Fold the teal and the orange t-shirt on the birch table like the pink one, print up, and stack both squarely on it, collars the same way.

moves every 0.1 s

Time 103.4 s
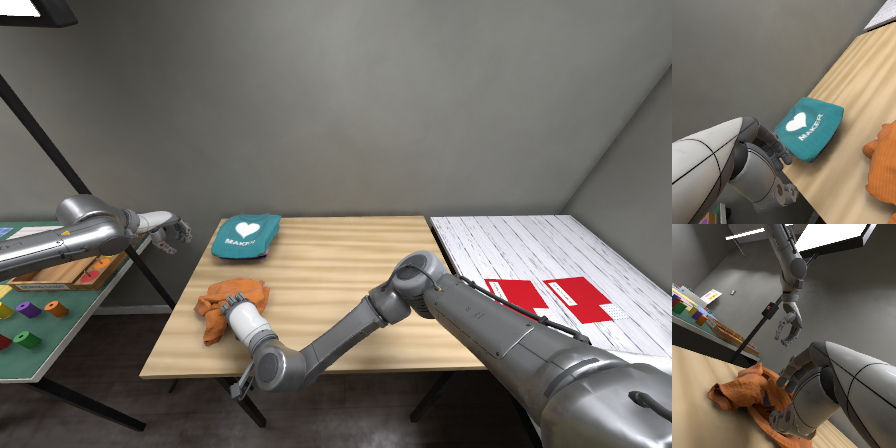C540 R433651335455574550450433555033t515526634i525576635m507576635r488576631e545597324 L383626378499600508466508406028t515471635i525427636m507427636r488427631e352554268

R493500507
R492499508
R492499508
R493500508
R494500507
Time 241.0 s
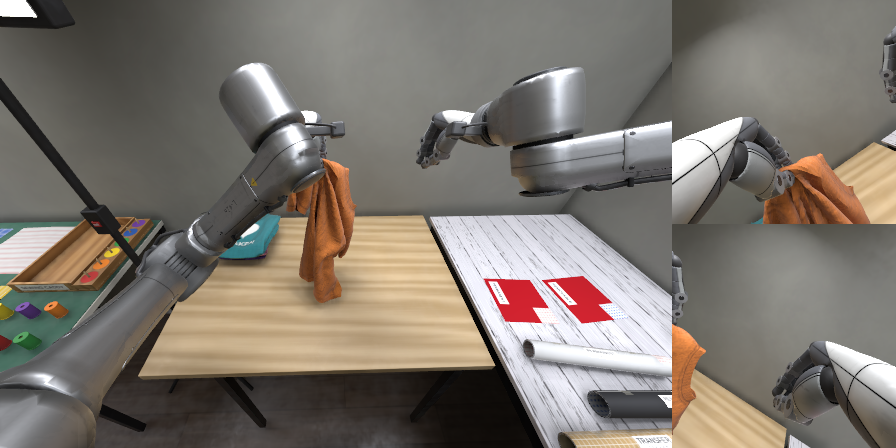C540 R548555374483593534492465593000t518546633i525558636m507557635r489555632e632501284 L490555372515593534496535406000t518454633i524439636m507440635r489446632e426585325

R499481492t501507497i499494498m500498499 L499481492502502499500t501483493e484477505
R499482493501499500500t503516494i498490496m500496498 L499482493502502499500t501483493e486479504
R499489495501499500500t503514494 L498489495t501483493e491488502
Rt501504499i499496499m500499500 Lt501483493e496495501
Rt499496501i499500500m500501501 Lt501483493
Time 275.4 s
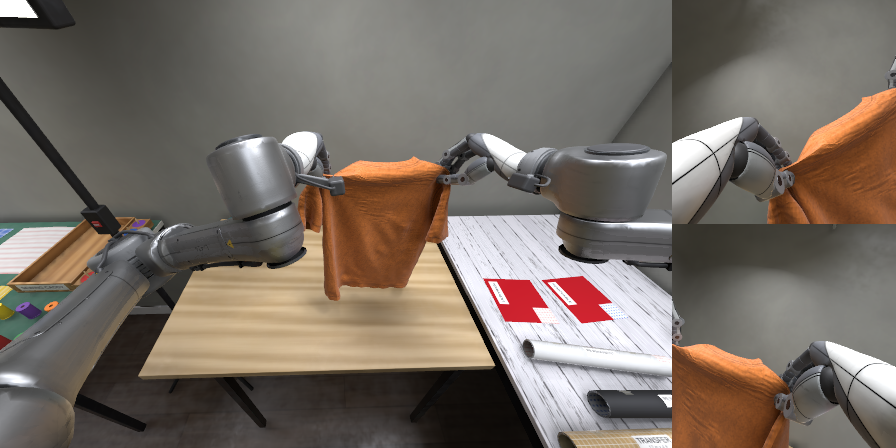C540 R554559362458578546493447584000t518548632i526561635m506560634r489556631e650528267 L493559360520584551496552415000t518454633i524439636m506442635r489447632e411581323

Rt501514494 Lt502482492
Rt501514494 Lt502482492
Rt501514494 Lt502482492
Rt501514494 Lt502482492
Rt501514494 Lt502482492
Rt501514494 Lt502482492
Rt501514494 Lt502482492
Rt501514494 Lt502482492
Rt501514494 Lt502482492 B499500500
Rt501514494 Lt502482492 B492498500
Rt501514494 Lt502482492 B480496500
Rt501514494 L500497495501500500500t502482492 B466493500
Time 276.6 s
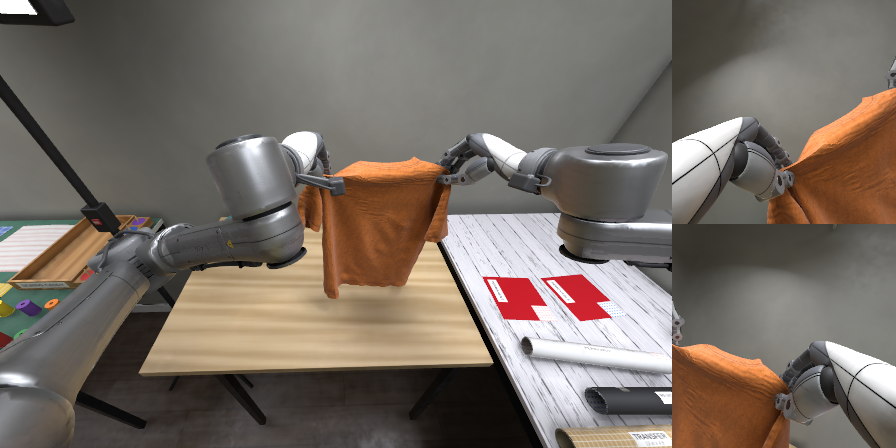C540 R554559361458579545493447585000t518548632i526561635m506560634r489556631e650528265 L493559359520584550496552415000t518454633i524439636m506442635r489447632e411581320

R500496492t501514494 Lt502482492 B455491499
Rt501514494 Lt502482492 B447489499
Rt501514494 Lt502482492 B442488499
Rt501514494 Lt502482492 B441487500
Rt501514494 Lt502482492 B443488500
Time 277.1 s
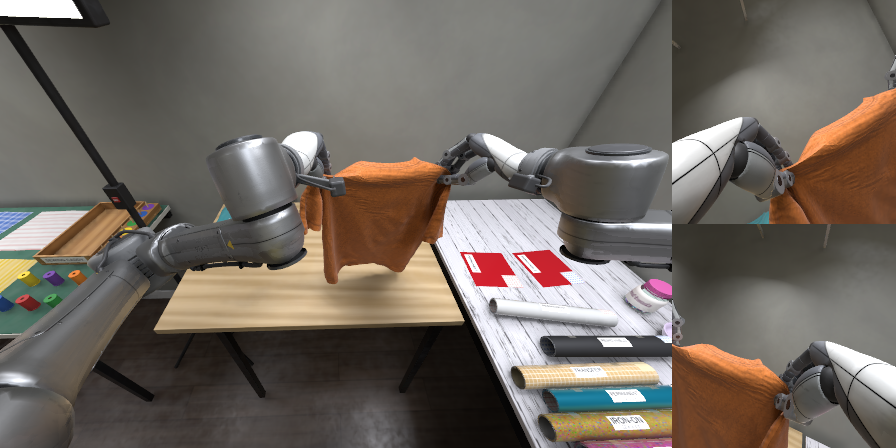C540 R554559362458578546493447584000t518548632i526561635m506560634r489556631e650528267 L493558360520584551495553415000t518454633i524439636m506442635r489447632e411581323

Rt501514494 Lt502482492 B449489499
Rt501514494 Lt502482492 B457491499
Rt501514494 Lt502482492 B468493500
Rt501514494 Lt502482492 B480496500
Rt501514494 Lt502482492
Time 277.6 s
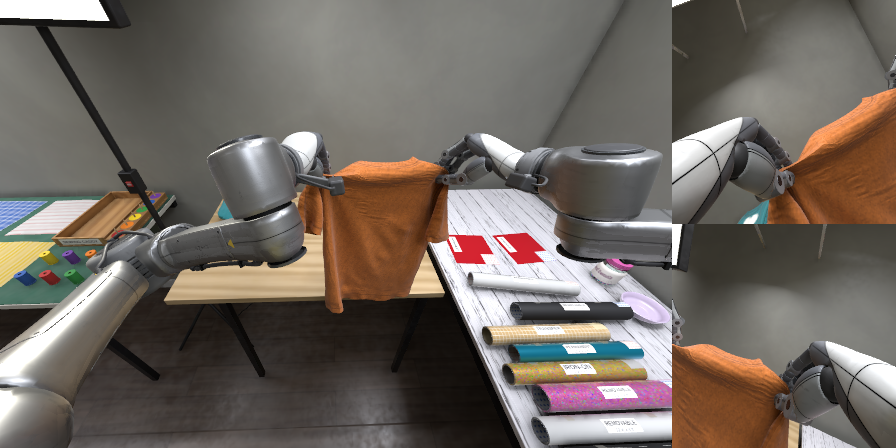C539 R553559363458578546493447584000t518548632i526561635m506560634r489556631e649529270 L493558361520583551496553415000t518454633i524439636m506442635r489447632e410582324

Rt501514494 Lt502482492
Rt501514494 Lt502482492
Rt501514494 Lt502482492
Rt501514494 Lt502482492
Rt501514494 Lt502482492
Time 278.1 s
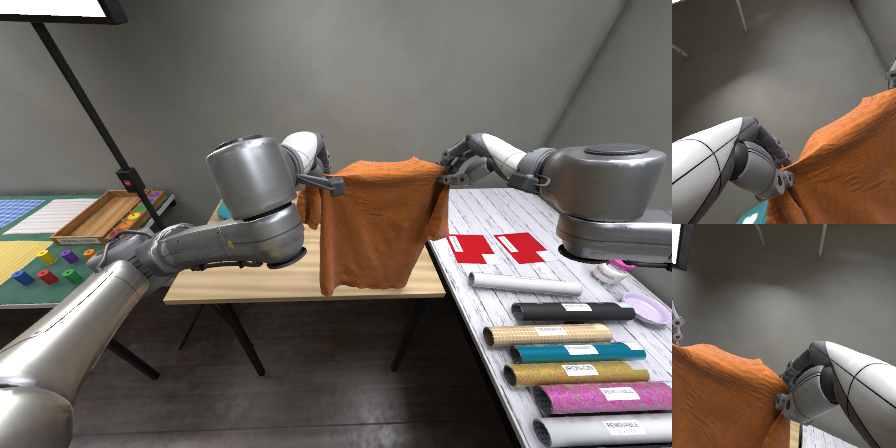C540 R554559362458578546493447584000t518548632i526561635m506560634r489556631e650528267 L493558360520584551496553415000t518454633i524439636m506442635r489447632e411581322

Rt501514494 Lt502482492
Rt501514494 Lt502482492
Rt501514494 Lt502482492
Rt501514494 Lt502482492
Rt501514494 Lt502482492
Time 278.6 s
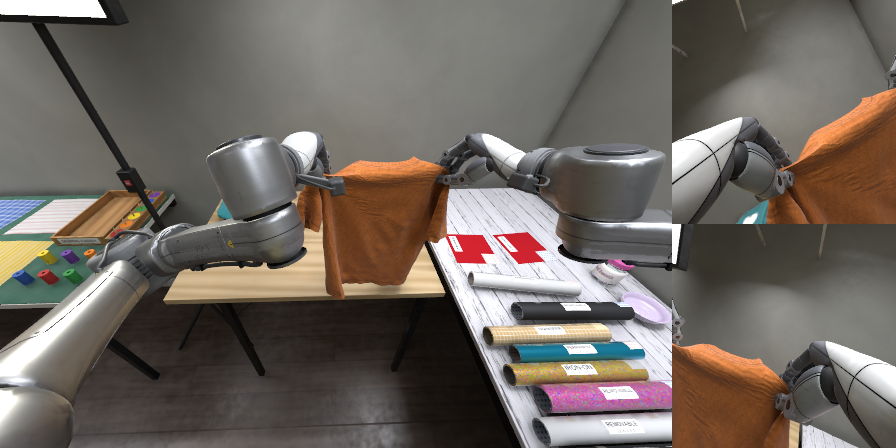C540 R553559362458578546493447584000t518548632i526561635m506560634r489556631e650528267 L493559360520584551496553415000t518454633i524439636m506442635r489447632e411581322

Rt501514494 Lt502482492
Rt501514494 Lt502482492
Rt501514494 Lt502482492
Rt501514494 Lt502482492
Rt501514494 Lt502482492
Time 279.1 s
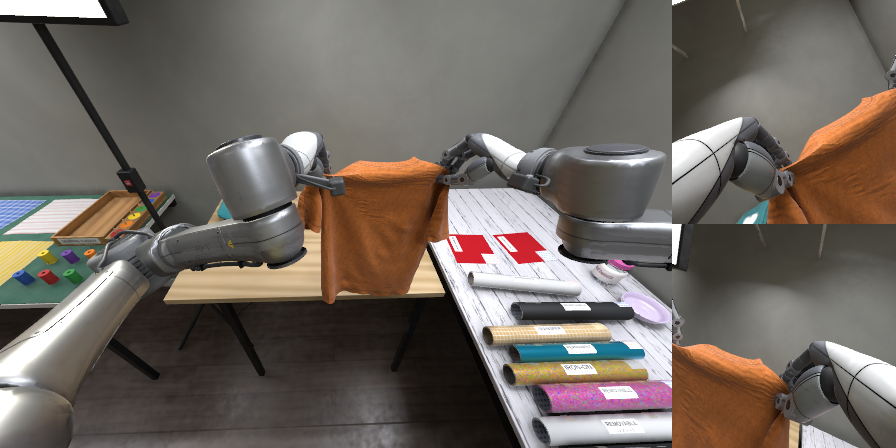C540 R553559362458578546493447584000t518548632i526561635m506560634r489556631e650528267 L493558360520584551496553415000t518454633i524439636m506442635r489447632e411581322

Rt501514494 Lt502482492
Rt501514494 Lt502482492
Rt501514494 Lt502482492
Rt501514494 Lt502482492
Rt501514494 Lt502482492
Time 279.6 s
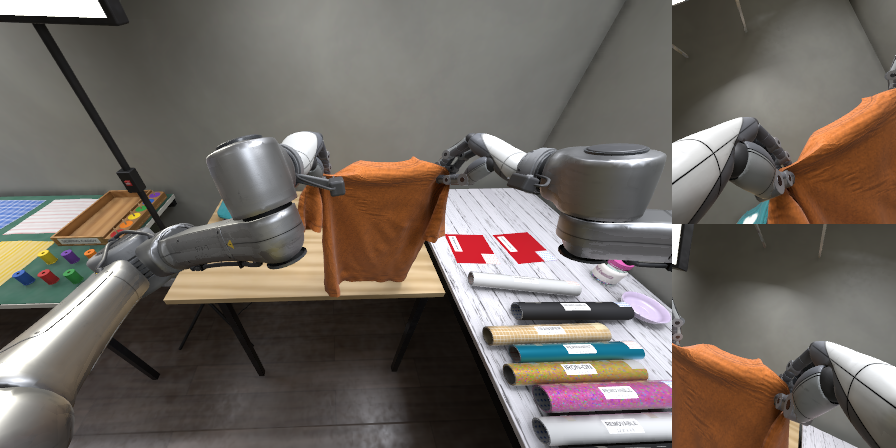C540 R553559362458578546493447584000t518548632i526561635m506560634r489556631e650528267 L493558360520584551496553415000t518454633i524439636m506442635r489447632e411581323

Rt501514494 Lt502482492
Rt501514494 Lt502482492
Rt501514494 Lt502482492
Rt501514494 Lt502482492
Rt501514494 Lt502482492
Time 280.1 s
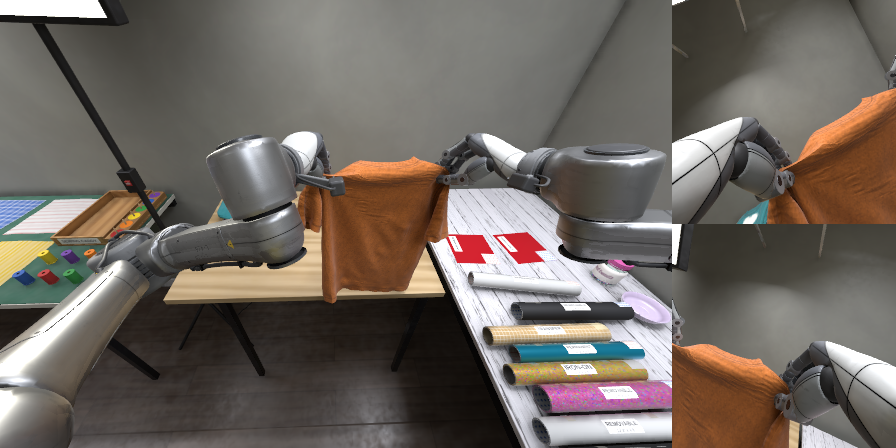C540 R553559362458578546493447584000t518548632i526561635m506560634r489556631e650528267 L493558360520584551496553415000t518454633i524439636m506442635r489447632e411581323

Rt501514494 Lt502482492
Rt501514494 Lt502482492
Rt501514494 Lt502482492
Rt501514494 Lt502482492
Rt501514494 Lt502482492
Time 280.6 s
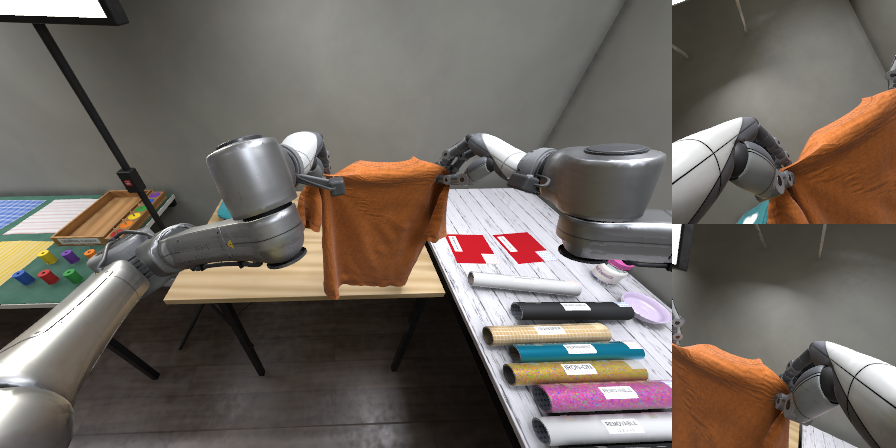C540 R553559362458578546493447584000t518548632i526561635m506560634r489556631e650528267 L493558360520584551496553415000t518454633i524439636m506442635r489447632e411581323

Rt501514494 Lt502482492
Rt501514494 Lt502482492
Rt501514494 Lt502482492
Rt501514494 Lt502482492
Rt501514494 Lt502482492
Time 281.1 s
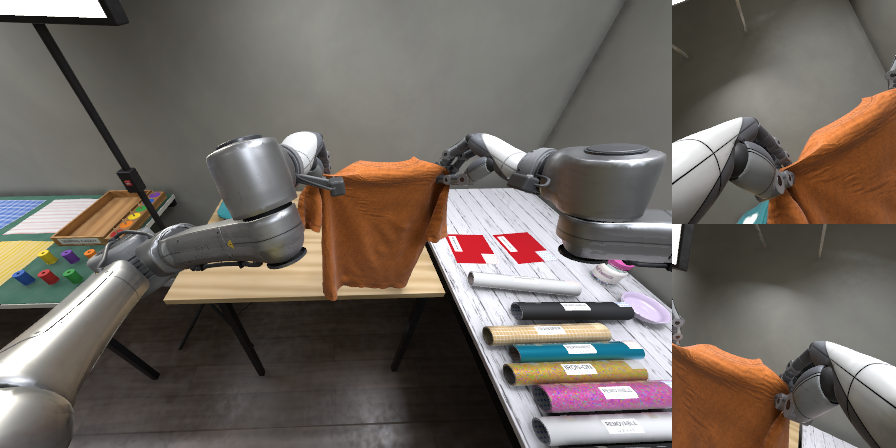C540 R553559362458578546493447584000t518548632i526561635m506560634r489556631e650528267 L493558360520584551496553415000t518454633i524439636m506442635r489447632e411581323

Rt501514494 Lt502482492
Rt501514494 Lt502482492
Rt501514494 Lt502482492
Rt501514494 Lt502482492
Rt501514494 Lt502482492
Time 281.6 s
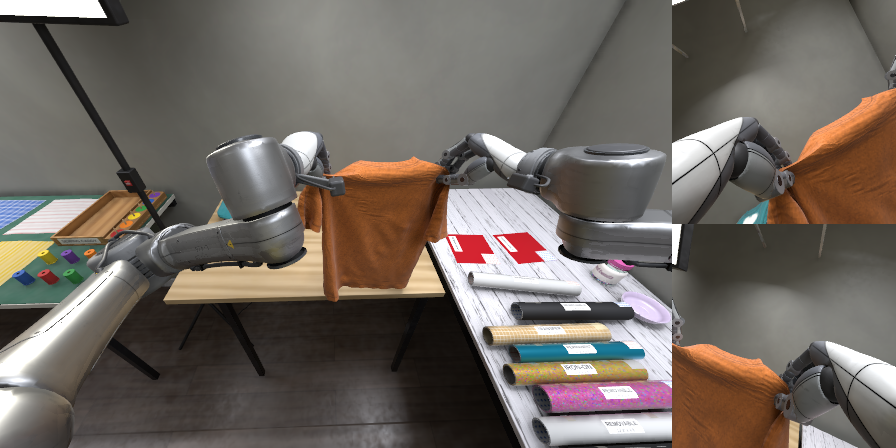C540 R553559362458578546493447584000t518548632i526561635m506560634r489556631e650528267 L493558360520584551496553415000t518454633i524439636m506442635r489447632e411581323

Rt501514494 Lt502482492
Rt501514494 Lt502482492
Rt501514494 Lt502482492
Rt501514494 Lt502482492
Rt501514494 Lt502482492
Rt501514494 Lt502482492
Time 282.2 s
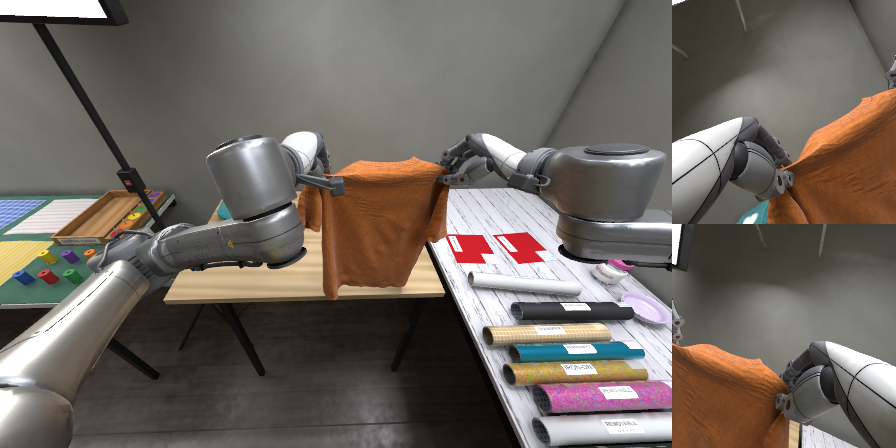C540 R553559362458578546493447584000t518548632i526561635m506560634r489556631e650528267 L493558360520584551496553415000t518454633i524439636m506442635r489447632e411581323

Rt501514494 Lt502482492
Rt501514494 Lt502482492
Rt501514494 Lt502482492
Rt501514494 Lt502482492
Rt501514494 Lt502482492
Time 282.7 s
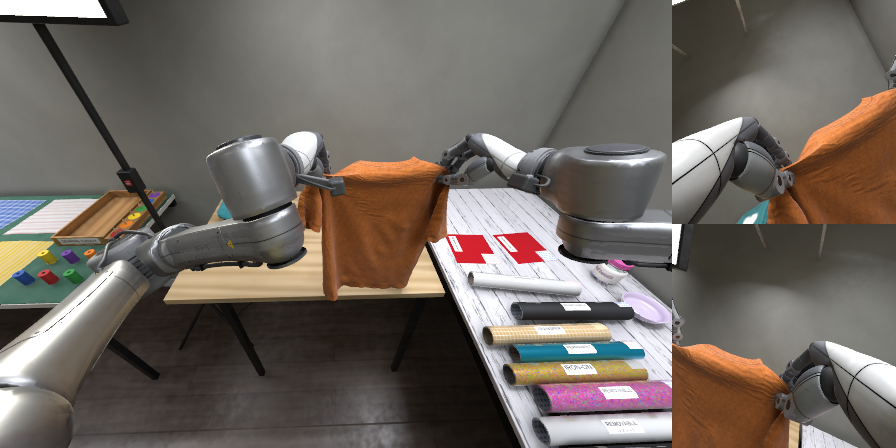C540 R553559362458578546493447584000t518548632i526561635m506560634r489556631e650528267 L493558360520584551496553415000t518454633i524439636m506442635r489447632e411581323

Rt501514494 Lt502482492
Rt501514494 Lt502482492
Rt501514494 Lt502482492
Rt501514494 Lt502482492
R499502499t501514494 L499502499t502482492
R499508499t501514494e500510502 L499508499t502482492e499510500
R499515499t501514494e500518502 L499515498t502482492e500517500
R499521499t501514494e500522502 L499521499t502482492e499522499
R499524499t501514494e500523503 L499524499t502482492e498524498
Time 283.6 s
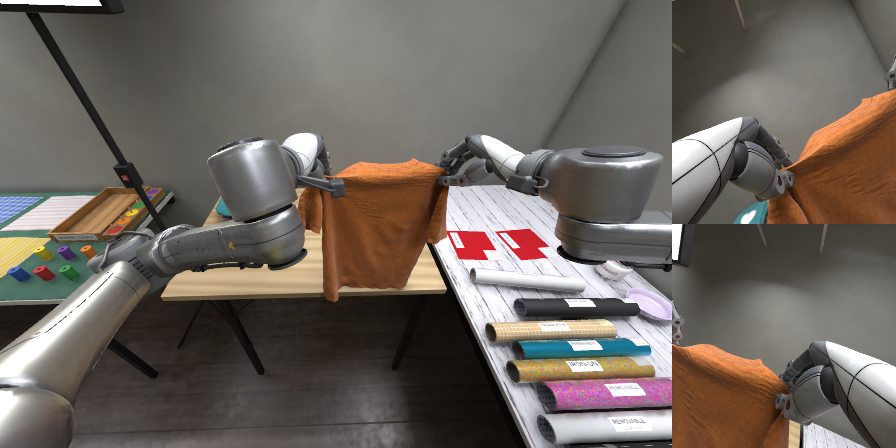C540 R553560362458578546493447584000t518548632i526561635m506560634r489556631e650529268 L493559360520584551496553415000t518454633i524439636m506442635r489447632e411582322

R499523498t501514494e500524502 L498524498t502482492e498524498
R499519498t501514494e500522502 L498520498t502482492e499522499
R499518498t501514494e500520502 L499518499t502482492e500520500
R499518499t501514494e500520502 L499518499t502482492e500520500
R499519499t501514494e500521502 L499519499t502482492e499520500
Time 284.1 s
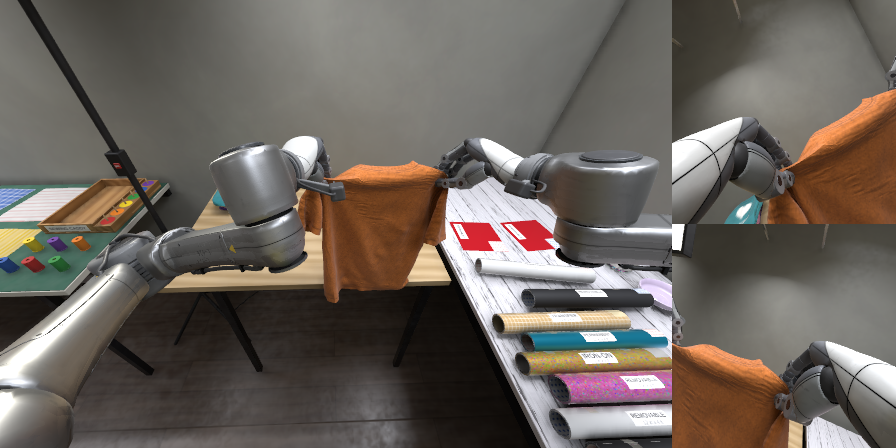C540 R553561362458578546493447584000t518548632i526561635m506560634r489556631e650529268 L493560360520584551496553415000t518454633i524439636m506442635r489447632e410583322

R499518499t501514494e500521502 L499519499t502482492e499520500
R499518498t501514494e500521502 L499518498t502482492e500520500
R499517498t501514494e500520502 L498517498t502482492e500519500
R499514499t501514494e499518501 L498515499t502482492e500517501
R499509499t501514494e499514500 L499509499t502482492e501512502
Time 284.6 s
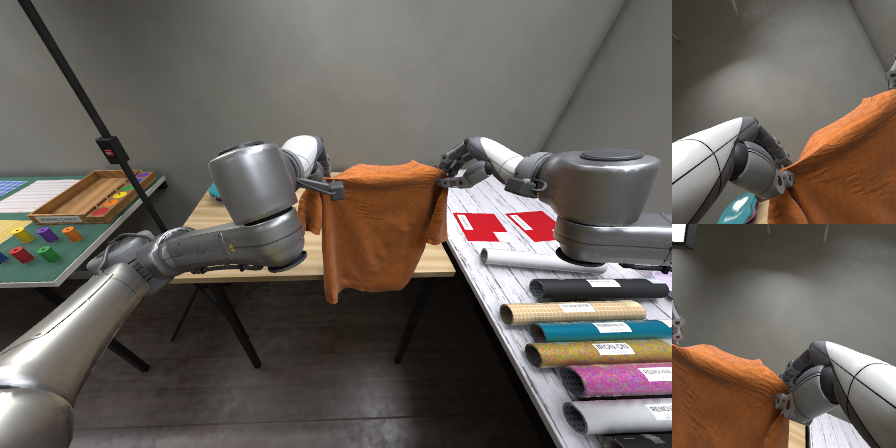C540 R553560362458578546493447584000t518548632i526561635m506560634r489556631e650529268 L493560360520584551496553415000t518454633i524439636m506442635r489447632e410582322

Rt501514494 Lt502482492
Rt501514494 Lt502482492
Rt501514494 Lt502482492
Rt501514494 Lt502482492
Rt501514494 Lt502482492
Rt501514494 Lt502482492
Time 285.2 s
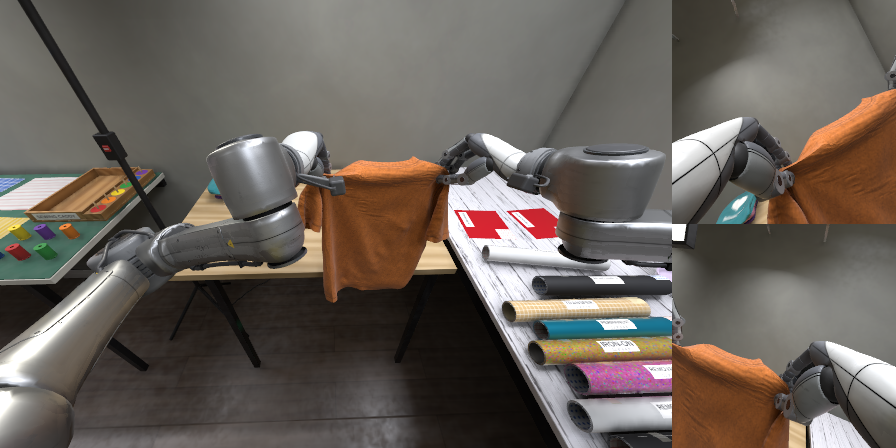C540 R553559362458578546493447584000t518548632i526561635m506560634r489556631e650528268 L493558360520584551496553415000t518454633i524439636m506442635r489447632e411581323

Rt501514494 Lt502482492
Rt501514494 Lt502482492
Rt501514494 Lt502482492
Rt501514494 Lt502482492
Rt501514494 Lt502482492
Rt501514494 Lt502482492
Rt501514494 L498500499t502482492
R497505499499500499500t501514494 L497506499499500500500t502482492
R495513499498501497500t501514494 L495513499498499501500t502482492
R493518500498501497500t501514494 L493518499498499501500t502482492
R493519501497501497500t501514494 L493520500498499501500t502482492
